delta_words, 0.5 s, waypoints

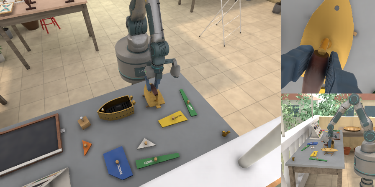R 55 693 650, -6 99 -10, 96 9 27, 24. Base. Camera 793, -3 75 66, 100 4 0

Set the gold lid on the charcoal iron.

R left 70 up 80 near 28 ccw 33 close 24 B500500500
